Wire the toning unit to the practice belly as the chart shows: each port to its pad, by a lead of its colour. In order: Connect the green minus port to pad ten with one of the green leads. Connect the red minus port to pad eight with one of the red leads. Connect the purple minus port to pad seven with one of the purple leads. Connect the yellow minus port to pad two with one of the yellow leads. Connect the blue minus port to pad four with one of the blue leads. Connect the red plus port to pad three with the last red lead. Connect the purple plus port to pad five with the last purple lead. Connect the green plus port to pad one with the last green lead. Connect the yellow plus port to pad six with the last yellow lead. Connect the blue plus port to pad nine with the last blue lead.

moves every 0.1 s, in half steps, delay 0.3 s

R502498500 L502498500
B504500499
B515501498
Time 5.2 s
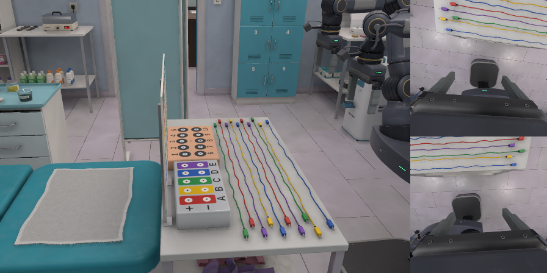C525 R614590598500600500485500599110e684531631 L616594509500600500485500599110e690530484

B529501496
B542501493
B551501492
B558502491
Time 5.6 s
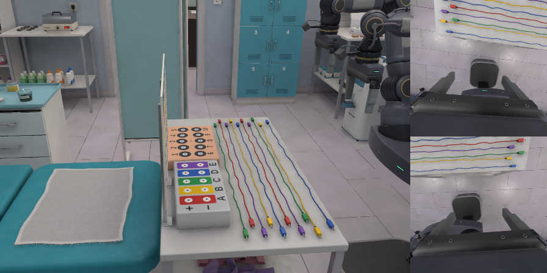C525 R611589598500600500486500599110e682531631 L613594509500600500486500599110e687530484

B560502490
B558502491
B553501492
B542501493
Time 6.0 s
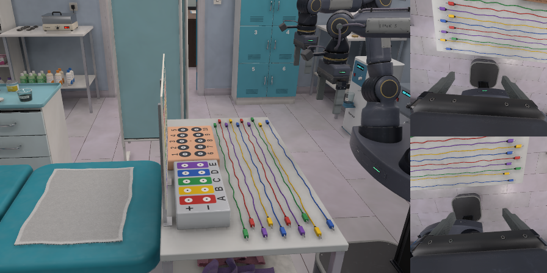C525 R588590596500600500488500599110e663531628 L588594508500600500488500599110e664530481

B530501495
B516501498
hold
L506498500
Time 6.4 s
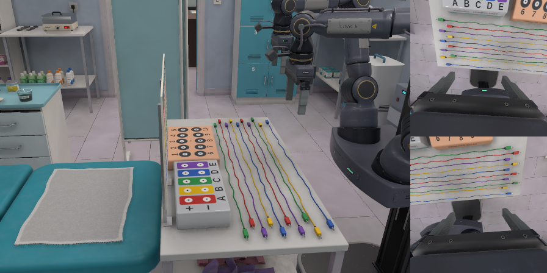C525 R568590596500600500490500600110e643531626 L566594507500600500490500600110e641530478

hold
hold
hold
hold
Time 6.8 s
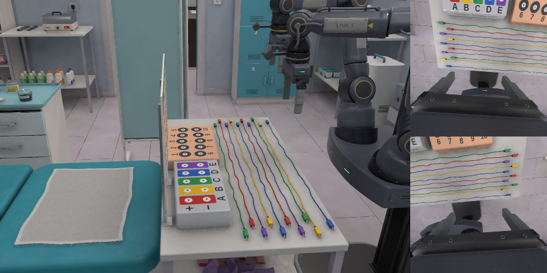C525 R567589595500600500491500600110e639531625 L565594507500600500491500600110e637530477

hold
E502501
E514507
E528514
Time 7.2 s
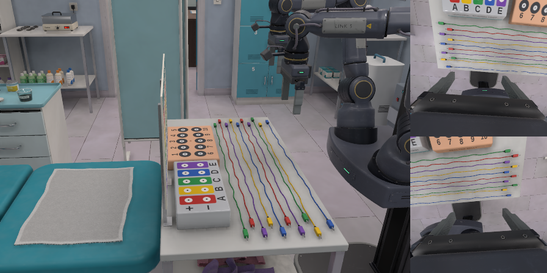C525 R566590595500600500491500600110e639531625 L564594507500600500491500600110e636530478

E532516
hold
hold
hold
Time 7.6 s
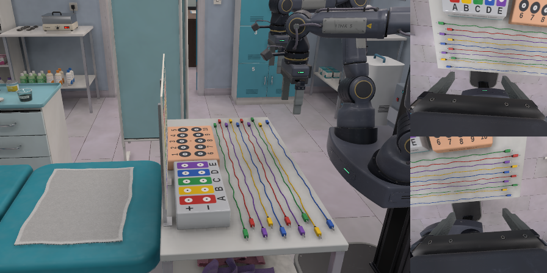C525 R566590595500600500491500600110e639531625 L564594507500600500491500600110e636530477

hold
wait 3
R491506507504492498460 L495504485496508498460
R478514516509484495460 L489512473493516493460
R468520521513476493460 L481516464489524491460
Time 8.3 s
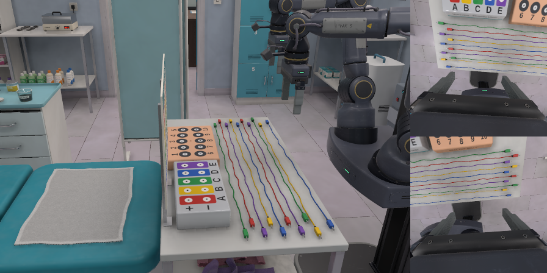C525 R566590595500600500491500600110e639531625 L564594507500600500491500600110e636530478

R463522525517470492460 L478518458485530489500
R461524530521464490460 L479520452481536486500
R457528534523460490460 L475524445479540486460
R455530534523458490468 L473526443479542484460
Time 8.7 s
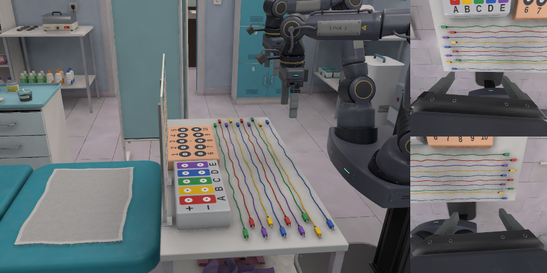C525 R562593598503600506480495598087e633531624 L561597502504600495502505600110e632531478

R455532532523458488500 L473528443479542484460
R455532532523458488500 L473528445479542486500
R453534532525458488500 L473528447479542484500
R455534530525458490500 L473528449479540484500
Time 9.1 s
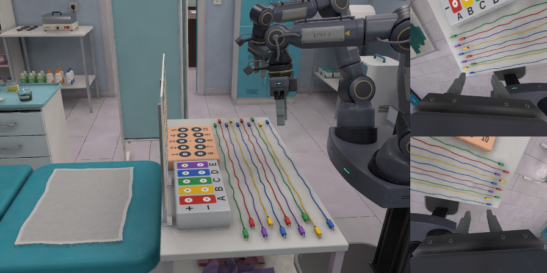C525 R552599605507597523451483586030e620534622 L555602491512597478532517593053e623534480

R455534530523458490500 L473532447479542486500
R457534530523458490500 L473532447479542486500
R457536528523458488500 L475534451479542484500
R455540528523456488500 L473536451477544484500
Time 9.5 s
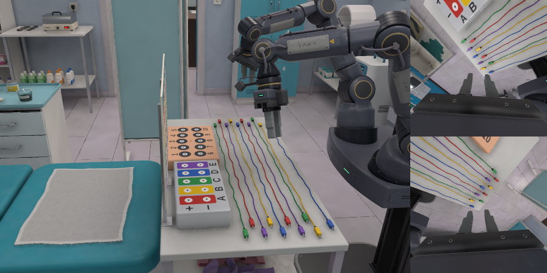C525 R541607612505590543425475562026e608538620 L549608479514591460562524575027e615538482

R457542526523458490500 L474536453479542486500
R460544524523458490500 L476538454479542484500
R462544522523458488500 L476540456479542484500
R464546523523456488500 L476544460479544486500
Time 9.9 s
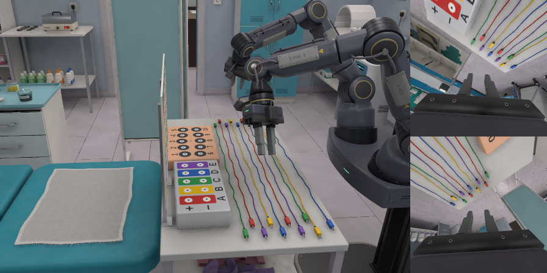C525 R531615619497582558408475530026e600543618 L542616468508582443585525547027e609542482

R466548521523456490500 L477546464479542486500
R468550517523458490500 L481550466479542484500
R470552515523458490500e472528501 L481552470479542484500
R477550512521462490500 L484550476481538486500
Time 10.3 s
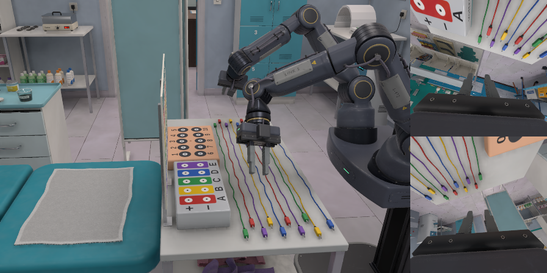C525 R522625624483571568402482495026e594547616 L536625458497571430597518514027e605545482

R483546508517468492500 L490546483485532489500
R487548507513476495500 L493548485489524493500
R491550505508484497500 L495550487492516495500
R496544504504492498500 L497542494496510498500
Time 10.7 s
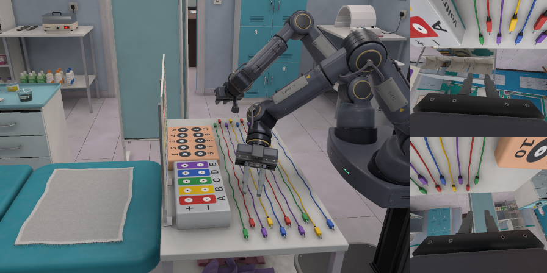C525 R515637627467561572407494463026e589552616 L532637452482561423598506482027e600549483

R500530500502496500500 L500530498
R502514500 L502514500
L502504500
hold
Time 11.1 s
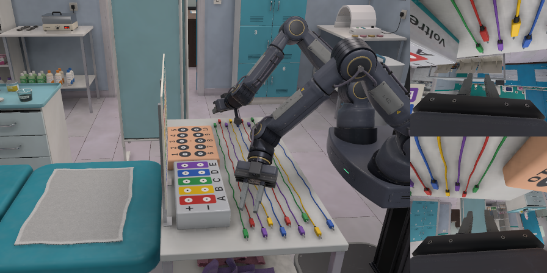C525 R513647628460558571413500451026e584557615 L530647449474557422595500468027e595554484

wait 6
R504496500 L504496500
hold
hold
hold
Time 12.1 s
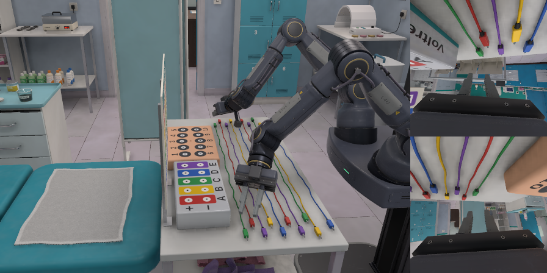C525 R513649628459557571413499450026e583558615 L530649449474557422595500468027e594555484

R496524516 L500524498
R491550531 L500550498
R491564531 L500562498
R496560520500498500500 L500558500500500500500
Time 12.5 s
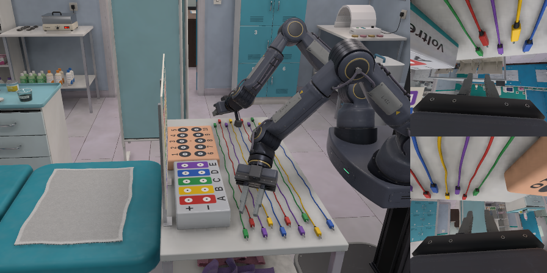C525 R513649629459557571413499450026e583558615 L530649449474557422595500468027e594555484

R501542508e481532506 L502542500
R502520500 L502522500
R502506498
hold
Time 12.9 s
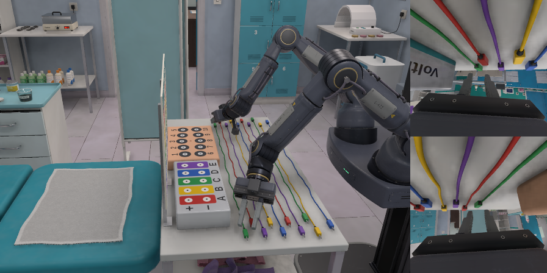C525 R511661634459557571413500450026e578566616 L530661449474557422595500468027e588562486

hold
R502498500500500500474 L502500500500500500473
hold
hold
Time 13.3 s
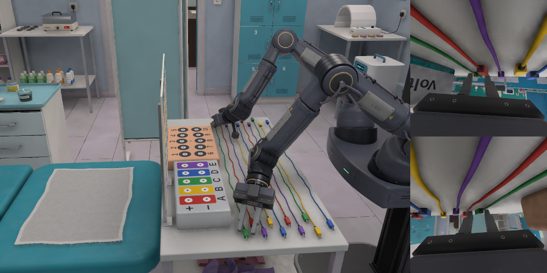C525 R511664634459557571413500450026e577568616 L530664449474557422595500468027e587564486

hold
hold
hold
hold
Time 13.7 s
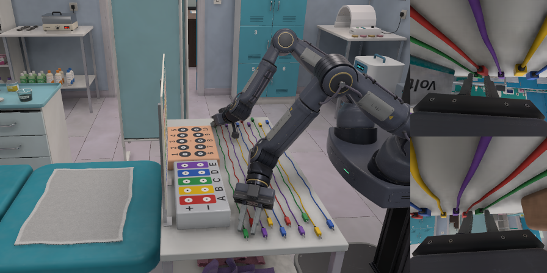C525 R511664634459557571413500450025e577568616 L530664449474557422595500468019e587564486

hold
L502498498
hold
hold
hold
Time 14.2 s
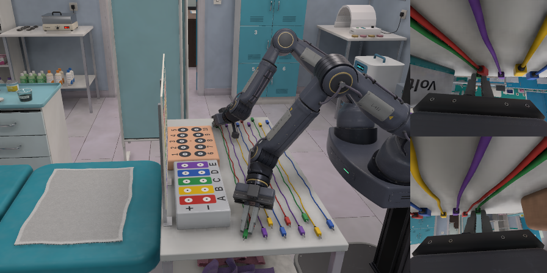C525 R511664634459557571413500450011e577568616 L530664449474557422595500468011e587564486

hold
R502498500500500500510
R502498500500500500505
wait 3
R504500496
R505500492
R505498492
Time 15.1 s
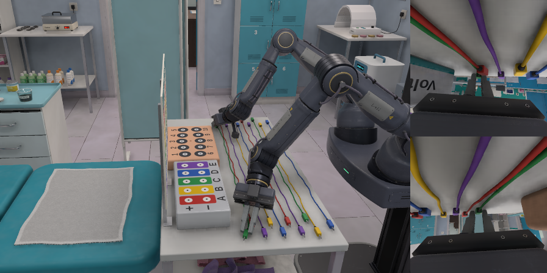C525 R511664634459557571413500450016e577568616 L530664449474557422595500468011e587564486

hold
hold
R502498500500500500484
hold
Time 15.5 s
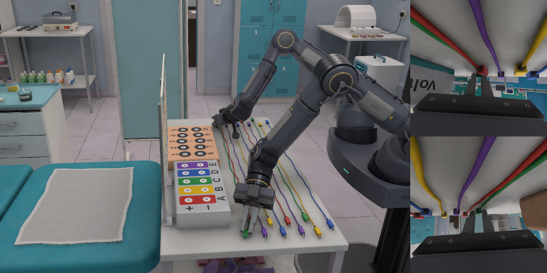C525 R512664633459557571413500450016e577568616 L530664449474557422595500468011e587564486

hold
hold
hold
hold
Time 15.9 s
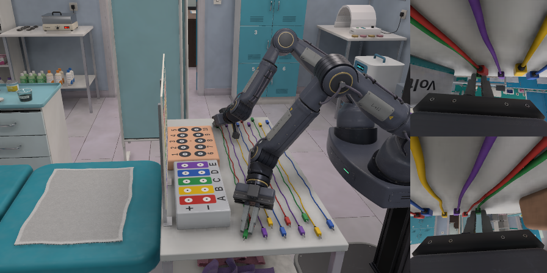C525 R512664633459557571413500450011e577568616 L530664449474557422595500468011e587564486

hold
R505478492498502500500 L503474510502498500500
R507456485496504502500 L504448520506496503500
R508444479485510505500 L503436526516490506500
R506444478473518507500 L500438526525484508500e537460471
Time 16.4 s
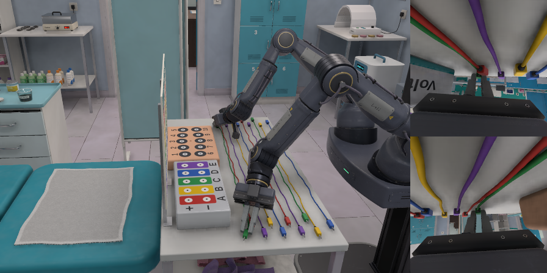C525 R512664633459558571413500450011e577568616 L530664449474557422595500468011e587564486

R500442480465526509500 L491436527533478513500e538464463
R496442480461530510500 L487438529537476514500
R492444477459530510500 L483440531539474514500
R490446477459530510500 L479440532539474514500
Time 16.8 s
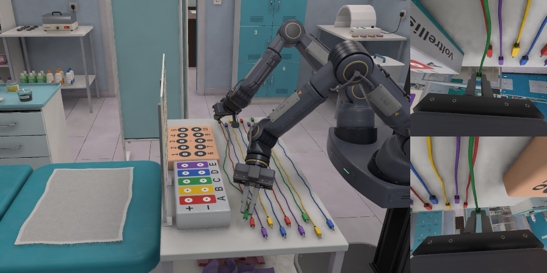C525 R513652629464566566409490460011e582560617 L530651455478567429597508478011e594556483

R484446474457530512500 L475442534539474516500
R478448474457530512500 L472444536541474516500
R476452474459528510500 L470450535539474514500
R472454473459530510500 L464450537539472514500
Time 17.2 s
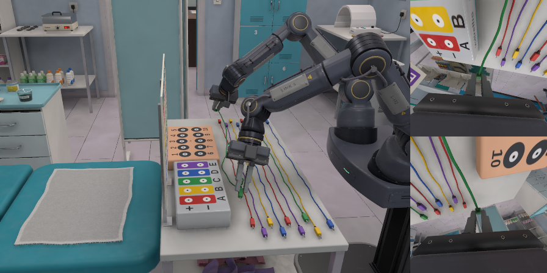C525 R510640624471581550404474487011e589554622 L525638462482583447597522502011e601550477

R469458471459530510500 L462456539539474516500
R467464469459530512500e491518513 L462460539539474516500
R463468464459530512500e487522513 L460464542541474516500
R461474464459530510500 L458470544539474514500
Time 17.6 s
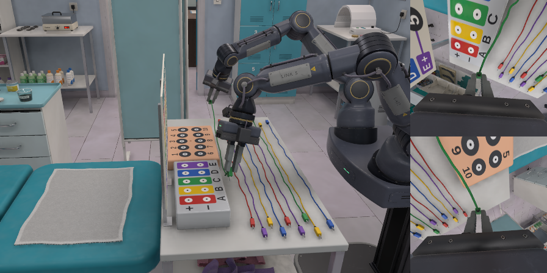C525 R504630618473592529407467518011e591553625 L518627470481593469592528528011e603549473

R459484462459530512500 L456480544539474514500
R460498460461528512500 L455488548539474516500
R462514460459530512500 L453502548541474516500
R467530465459530512500 L456516544539474516500
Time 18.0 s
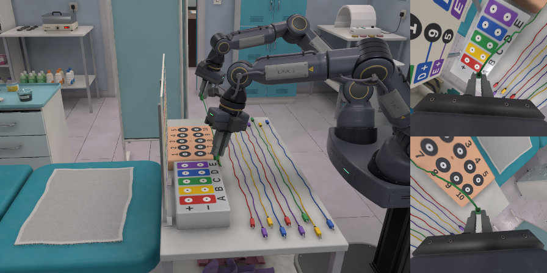C525 R496624611470595506418471549011e589557628 L508620479475596493580525554011e601552471

R474546473459530512500 L462536539541474516500
R486554481461528510500 L473550530539476516500
R499560488463526511500 L488562521535478513500
R511562493469522509500 L501568514527480513500
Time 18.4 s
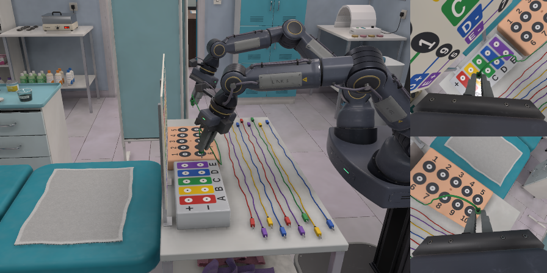C525 R487629602461591485434483573011e586562630 L498622490463592515565514575011e597556470

R522554498481512506500 L517564510517488508500
R528546501 L529556507
R528530501 L530538503
R522518500 L526522500
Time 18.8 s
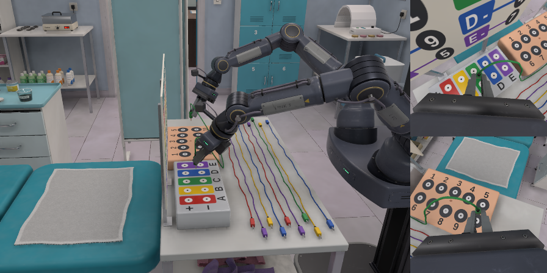C525 R487642600451582471449499586011e587567637 L496636494451583528551501586011e597561463

R514506501 L516508500
hold
hold
hold
